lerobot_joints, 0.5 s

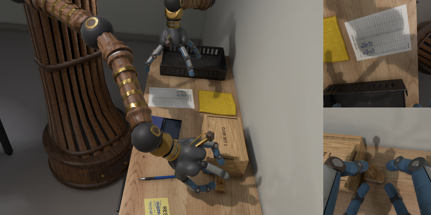R joints -16 87 120 38 -56 -66 40, 1032 -59 89, 44 66 -61, 30 -75 -59, 55, tips 0 -38 179, 38 0 179, 0 37 179, -38 0 179. L joints 60 75 -85 135 75 -101 152, 529 217 141, 14 -1 -99, -18 -98 -1, 195, tips 0 137 159, 138 0 162, 0 -138 162, -138 0 162. Torso joints 282. Camera 1329 -592 816, -56 53 -63, 65 76 6
{"right_j1.pos": -15.7, "right_j2.pos": 87.0, "right_j3.pos": 120.1, "right_j4.pos": 37.9, "right_j5.pos": -55.9, "right_j6.pos": -65.9, "right_j7.pos": 39.9, "right_grip.pos": 28, "right_thumb_x.pos": 0.0, "right_thumb_y.pos": -37.5, "right_thumb_z.pos": 179.2, "right_index_x.pos": 38.2, "right_index_y.pos": 0.2, "right_index_z.pos": 179.0, "right_middle_x.pos": -0.4, "right_middle_y.pos": 37.3, "right_middle_z.pos": 179.4, "right_ring_x.pos": -37.9, "right_ring_y.pos": -0.4, "right_ring_z.pos": 179.3, "left_j1.pos": 59.5, "left_j2.pos": 75.0, "left_j3.pos": -85.0, "left_j4.pos": 135.3, "left_j5.pos": 74.8, "left_j6.pos": -101.2, "left_j7.pos": 152.1, "left_grip.pos": 100, "left_thumb_x.pos": 0.0, "left_thumb_y.pos": 136.6, "left_thumb_z.pos": 158.7, "left_index_x.pos": 138.1, "left_index_y.pos": 0.1, "left_index_z.pos": 161.6, "left_middle_x.pos": 0.0, "left_middle_y.pos": -137.6, "left_middle_z.pos": 161.8, "left_ring_x.pos": -137.9, "left_ring_y.pos": 0.0, "left_ring_z.pos": 161.7, "t1.pos": 282.3}

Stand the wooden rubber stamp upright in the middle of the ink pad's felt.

{"right_j1.pos": -6.1, "right_j2.pos": 79.4, "right_j3.pos": 119.4, "right_j4.pos": 11.3, "right_j5.pos": -61.3, "right_j6.pos": -57.0, "right_j7.pos": 52.1, "right_grip.pos": 17, "right_thumb_x.pos": 0.0, "right_thumb_y.pos": -25.8, "right_thumb_z.pos": 179.2, "right_index_x.pos": 28.9, "right_index_y.pos": 0.2, "right_index_z.pos": 179.0, "right_middle_x.pos": -0.4, "right_middle_y.pos": 25.6, "right_middle_z.pos": 179.5, "right_ring_x.pos": -26.8, "right_ring_y.pos": -0.4, "right_ring_z.pos": 179.4, "left_j1.pos": 59.6, "left_j2.pos": 75.0, "left_j3.pos": -85.0, "left_j4.pos": 135.3, "left_j5.pos": 74.9, "left_j6.pos": -101.2, "left_j7.pos": 152.1, "left_grip.pos": 100, "left_thumb_x.pos": 0.0, "left_thumb_y.pos": 136.5, "left_thumb_z.pos": 158.7, "left_index_x.pos": 138.6, "left_index_y.pos": 0.3, "left_index_z.pos": 161.4, "left_middle_x.pos": 0.0, "left_middle_y.pos": -138.3, "left_middle_z.pos": 161.9, "left_ring_x.pos": -138.0, "left_ring_y.pos": 0.0, "left_ring_z.pos": 161.5, "t1.pos": 282.0}
